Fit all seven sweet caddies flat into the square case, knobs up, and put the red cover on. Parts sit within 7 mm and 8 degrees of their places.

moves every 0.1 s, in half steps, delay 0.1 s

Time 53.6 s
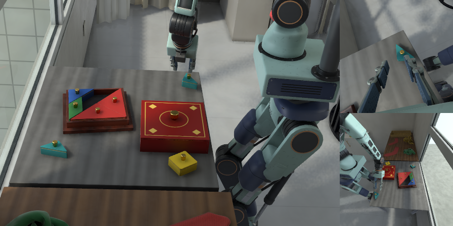C534 R524711635509582557599500484042e537570612

R518502511e500496473
hold
hold
R501510504500502500500e490508480
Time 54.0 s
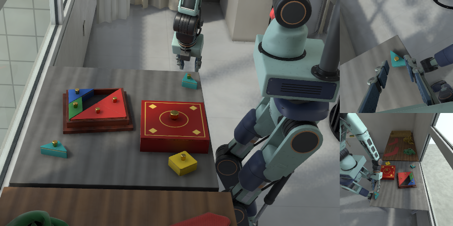C534 R528712638512582556598500479042e537568605

R502522512e478518456
R501534518e470530434
R503538522e466540422
R503534522e469542432
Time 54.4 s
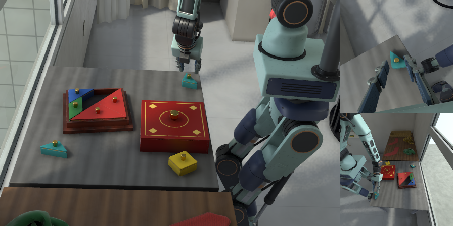C534 R529716640512582556598500478042e533572596

R501526518e476538447
R502518512500500500500e485528463
R502510508e491518476
R501506504e495512485
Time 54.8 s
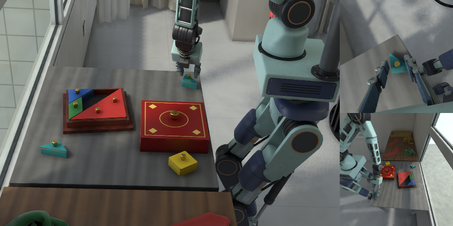C534 R529722644513582556598500478042e528580584

R501504502e497508490
Re498506494
hold
R501500502
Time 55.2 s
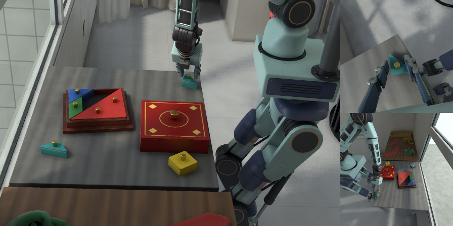C534 R529723645513582556598500478042e527581582

R501500502500500500460
R500500500500500500460
R500500500500500500460
R500500500502500499464
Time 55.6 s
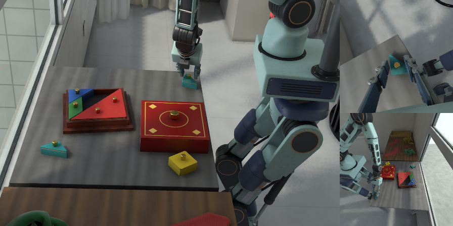C534 R529723645513582556598500478036e527582582

hold
hold
hold
hold
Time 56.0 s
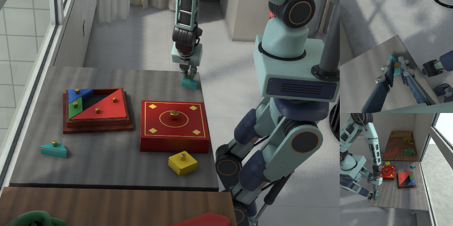C534 R529723645513581557598500478014e527582581

hold
hold
R500490500
R498478499e518478503
R493460496498496501500e532462496
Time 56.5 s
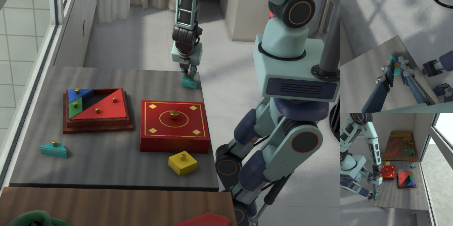C534 R529722645513582557598500478013e528581582

R481444491500490500500e546450494
R463436480500480500500e556444498
R446438473502472499500e557446504
R436454469502468499500e544464499
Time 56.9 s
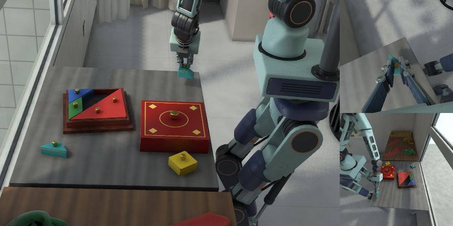C534 R523709642506582557599500489013e537571581

R432472468500466500500e527482492
R432488468500466500500
R430496469500464500500
R431500466500464500500
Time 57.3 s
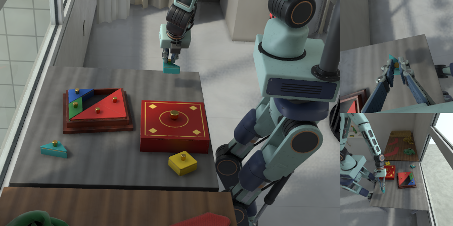C534 R506704634490582557598499519013e544566580

R434500468501466502500
R434500468501464502500
R434500468498464501500
R431500466498466501500
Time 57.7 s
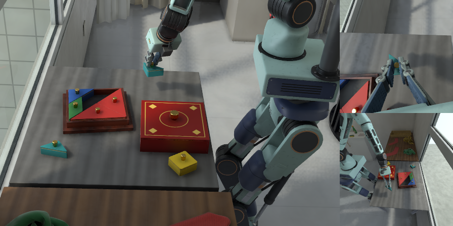C534 R494704627476581553591500541013e543567576

R434500468500466500500
R433498466501464502500e493506498
R431498466499464502500e492506502
R434500468498466501500
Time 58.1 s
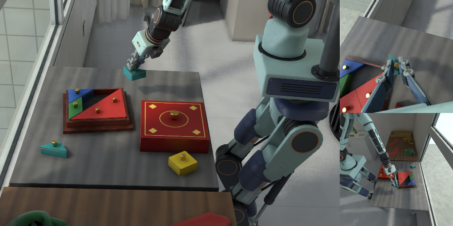C534 R479704620463582545577500564013e542568575

R433500466500466500500
R433502466501466502500
R438504469499468502500
R453502477498476501500e484502544
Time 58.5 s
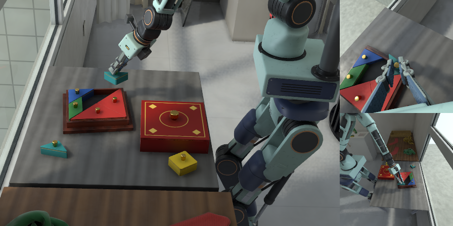C534 R463705612452582532556500583013e538571579

R473498485498484501500
R488498493
hold
hold
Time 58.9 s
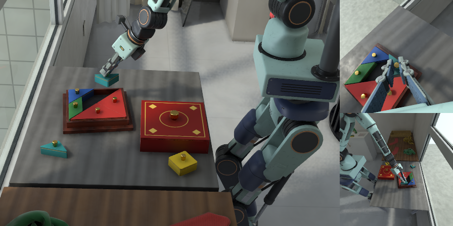C534 R459705610450582528550501587013e536571584

hold
R502504499502500499500
R501512498
R501518498
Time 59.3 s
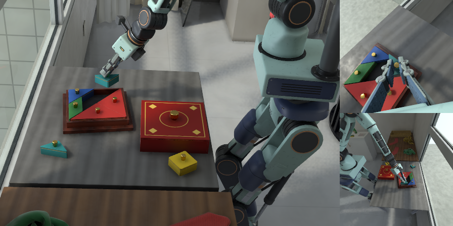C534 R460706610450582529550500587013e536571583

R500522500
R500522500
R501522498e483514513
R502524499e481514520
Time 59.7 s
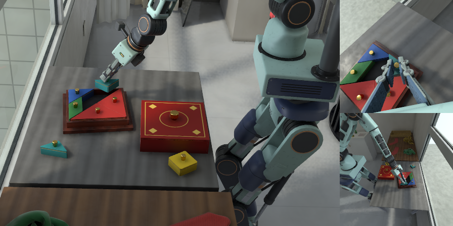C534 R460711610450582529550500587013e533574585

R502528501e480518523
R506528505e480518531
R507526504e482516537
R506520505e487512533
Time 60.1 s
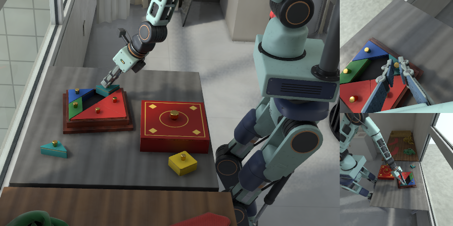C534 R460717610450581529550500587013e529578590

R503514503e490510524
Re495504512
hold
hold
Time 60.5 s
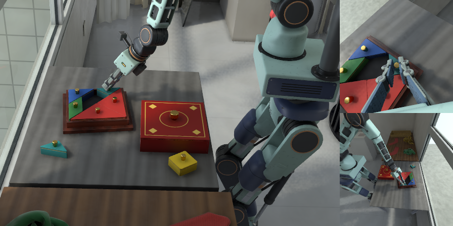C534 R461719611450581529550500587013e527580595

R500500500502502499519
hold
R500502500500500500500
hold
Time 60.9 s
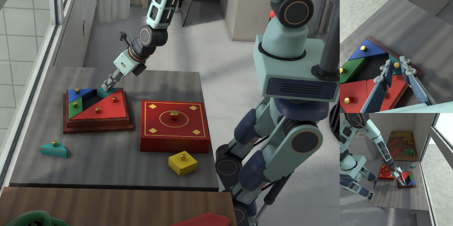C534 R461719611450581530550499586032e526580594

hold
hold
R500498500
R500492500
R500484500
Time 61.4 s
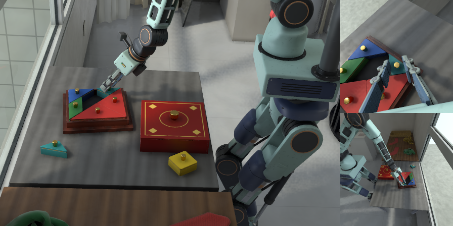C534 R461719611450581530550500586033e527579594

R500470500
R499462498500498500509
R497466489500494500500
R492480475500490500500
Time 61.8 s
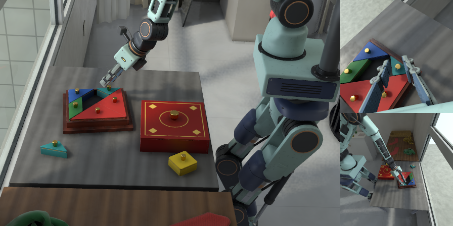C534 R461713610450581529550500587036e530575593

R483490451502482501500
R476496428501472504500
R473500418501466504500
R471500417501464504500
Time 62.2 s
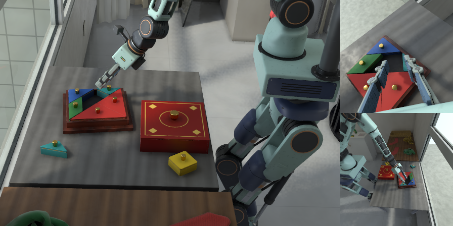C534 R457710598444580521534499594042e531574591

R471500413499464504500
R474500414499464504500
R473500416499464504500
R472500414499466504500
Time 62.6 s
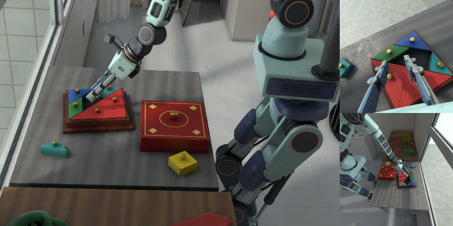C534 R452710581439579507511499599042e530576592

R471500413499464504500
R475500416497464505500
R475502418497466505500
R474502414497466505500
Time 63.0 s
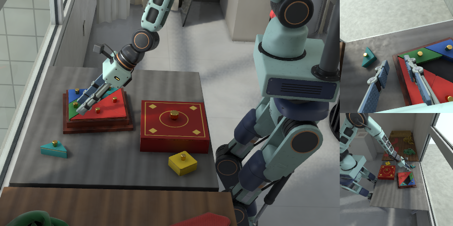C534 R446710563437577490484499599042e526580592

R475506416497464503500
R475510424497466503500e476536509
R481510445499476502500e483528505
R492506465499486502500e488520508
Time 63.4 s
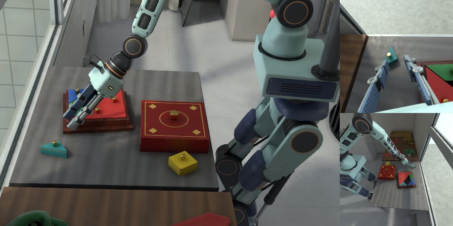C534 R440712545439575473459500591042e522587594

R495500485
R499500496498498501500
hold
hold
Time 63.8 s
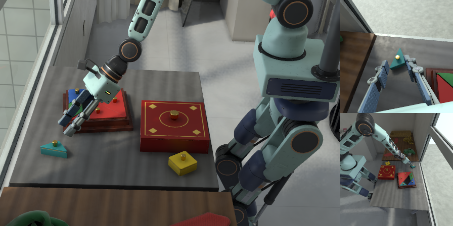C534 R439713540441574469454500589042e520589594

R491508498
R483520493
R476532490
R474536489
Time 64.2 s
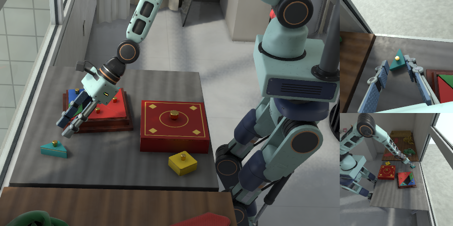C534 R437715539441574469454500589042e519592594

R476532489
R478526490
R486516494
R491510497
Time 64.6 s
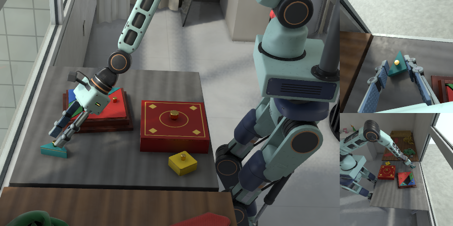C534 R432722537441574469453500589042e515599591

R495506497
R498504499
hold
R500500500
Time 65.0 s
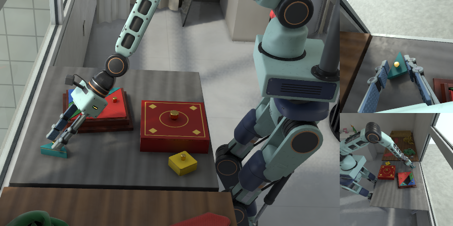C534 R430723536441574469454500589042e514601591

R500500500500500500460
R500500500500500500460
R500500500500500500460
hold
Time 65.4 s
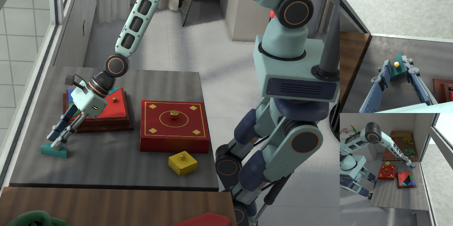C534 R430723536441574469454500589016e514602591

hold
hold
hold
hold
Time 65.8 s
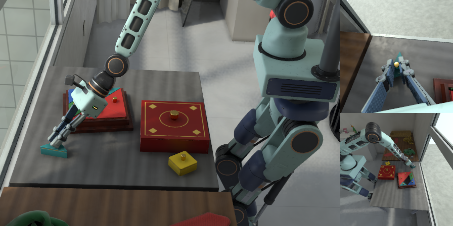C534 R430723536441574469454500589013e514602591

R500490500
R500478500500502500500
R502458508500506500500
R505442517500510500500
R510434533500520500500
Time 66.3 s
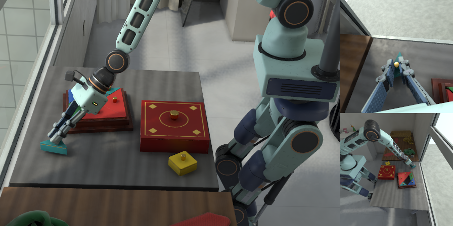C534 R431719537440574470455500590013e516597590

R514438546502530499500
R516454552502536499500
R517470556502538499500e544460437
R517488557500538500500e536476439
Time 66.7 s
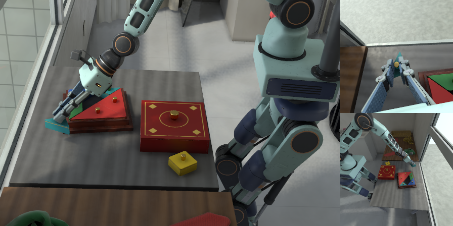C534 R433706546435574482474500597013e525584583

R517496557500538500500e531486443
R517500557502538499500e527494444
R515500558502540499500e526498442
R517502557502538499500e524504442
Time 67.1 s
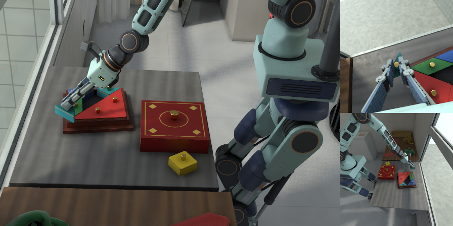C534 R437704558433574501502501600013e532580572

R519502557502538499500e523508445
R519500555500538500500e519510452
R519500555502536499500
R519502557502536499500
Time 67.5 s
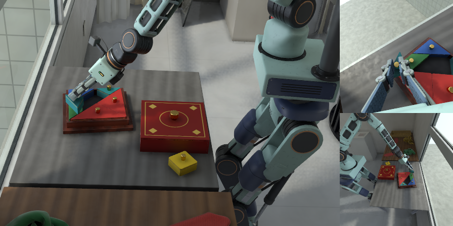C534 R441704570436575520530501595013e537581561

R519504557500538500500
R519506557500538500500
R518506551502534499500
R513506538500526500500
